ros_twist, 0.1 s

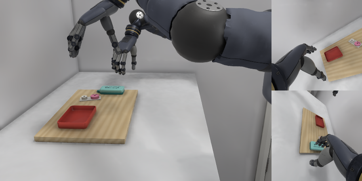R 532 -403 106, 0 1 -100, 55 83 1, 66, tips 15 6 125, 21 87 126, 4 88 125, -12 88 122, -28 90 109. L 606 -76 245, 0 0 -100, -100 0 0, 96, tips 15 12 123, 21 -106 124, 4 -106 125, -13 -107 122, -28 -104 102. Base. Camera 501 610 372, 0 -94 -34, -100 1 -3

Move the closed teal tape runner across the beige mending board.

right_twist: {linear: {x: 0.116, y: 0.057, z: -0.041}, angular: {x: 0.02, y: -0.02, z: 0.69}}
right_gripper: {position: 0.066}
right_thumb: {thumb_x: 0.000, thumb_y: 0.000, thumb_z: 0.000}
right_index: {index_x: 0.000, index_y: 0.000, index_z: 0.000}
right_middle: {middle_x: 0.000, middle_y: 0.000, middle_z: 0.000}
right_ring: {ring_x: 0.000, ring_y: 0.000, ring_z: 0.000}
right_little: {little_x: 0.000, little_y: 0.000, little_z: 0.000}
left_twist: {linear: {x: 0.000, y: 0.000, z: 0.000}, angular: {x: 0.00, y: 0.00, z: 0.00}}
left_gripper: {position: 0.096}
left_thumb: {thumb_x: 0.000, thumb_y: 0.000, thumb_z: 0.000}
left_index: {index_x: 0.000, index_y: 0.000, index_z: 0.000}
left_middle: {middle_x: 0.000, middle_y: 0.000, middle_z: 0.000}
left_ring: {ring_x: 0.000, ring_y: 0.000, ring_z: 0.000}
left_little: {little_x: 0.000, little_y: 0.000, little_z: 0.000}
cmd_vel: {linear: {x: 0.000, y: 0.000}, angular: {z: 0.00}}
